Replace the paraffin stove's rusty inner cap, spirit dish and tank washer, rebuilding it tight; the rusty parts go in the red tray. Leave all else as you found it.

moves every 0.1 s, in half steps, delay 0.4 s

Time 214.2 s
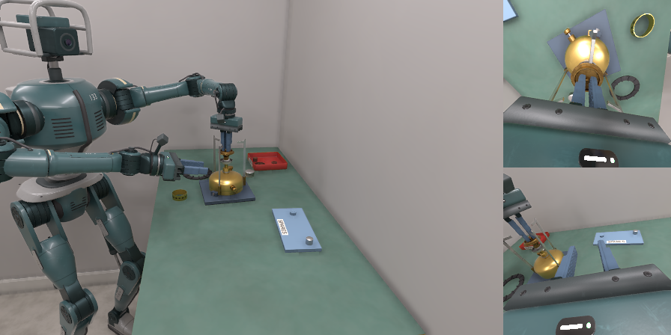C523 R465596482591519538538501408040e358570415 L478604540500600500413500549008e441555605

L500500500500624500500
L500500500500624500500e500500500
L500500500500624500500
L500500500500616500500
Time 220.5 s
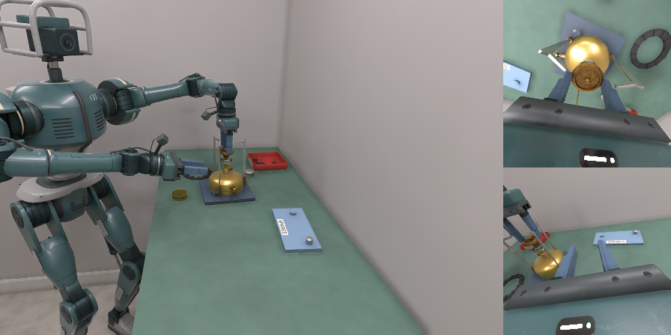C523 R465596482591519538538501408040e358570415 L478605540501600500463500593056e441555605

L500500500500500500490
L500500500500500500490
L500500500500500500490
hold
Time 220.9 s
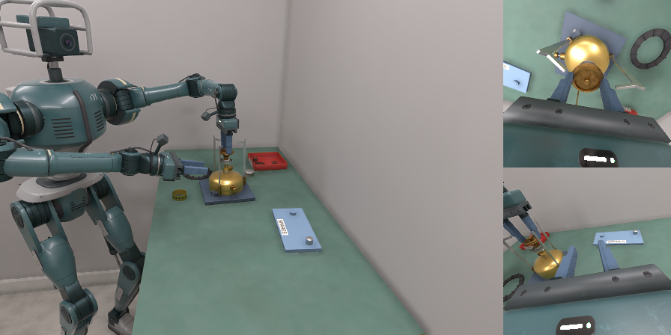C523 R465596482591519538538500408040e358570415 L478605540501600500463500593050e441555605

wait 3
L500500500500508500500
L500500500500516500500
L500500500500522500500
L500500500500524500500
L500500500500526500500
L500500500500524500500
L500500500500516500500
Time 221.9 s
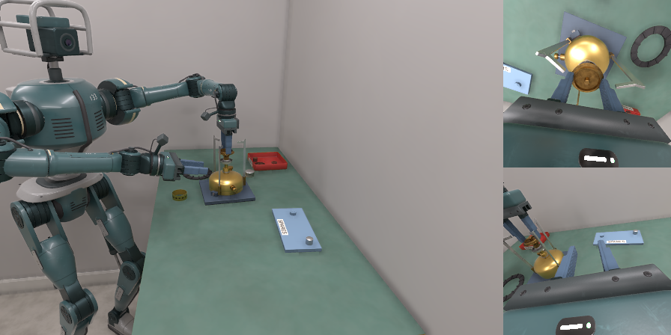C523 R465596482591519538538501408040e358570415 L478605540501600500468500595050e441556605

hold
hold
L500500500500502500510
L500500500500502500506
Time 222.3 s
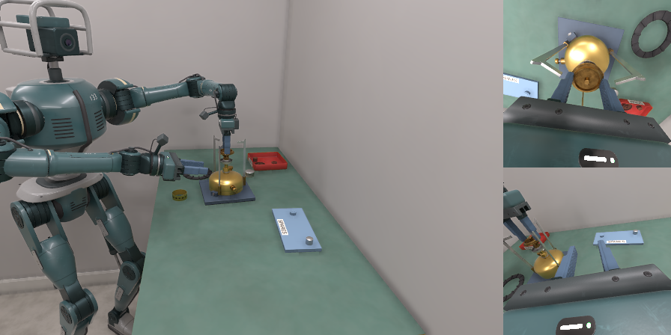C523 R465596482591519538538501408040e358570415 L478605540501600500483500599050e441556605

hold
hold
L500496500
L501482498
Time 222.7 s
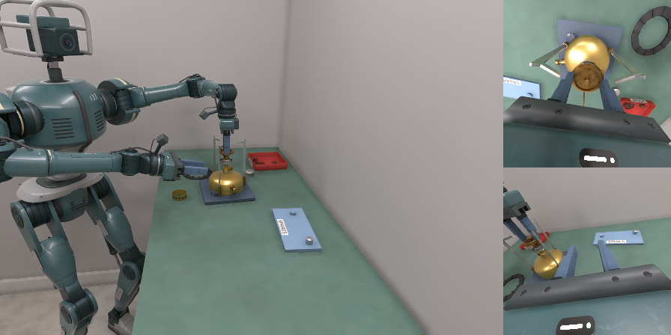C523 R465596482591519538538501408040e358570415 L478605540501600500486500599050e441556605

L504468495498496499500
L520468481499484496500
L536476467498470491497
L554490457494442486500
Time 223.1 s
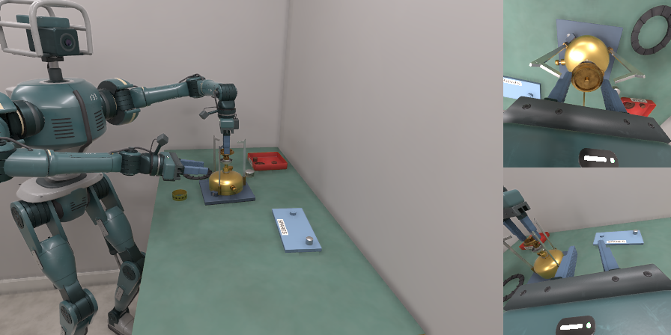C523 R465596482591519538538501408040e358570415 L478604540501600500487500599056e441556605

L564500458488414478495e510490463
L563508468482400474500e507494475
L561510475476396475495e504498487
L559512481470396475500
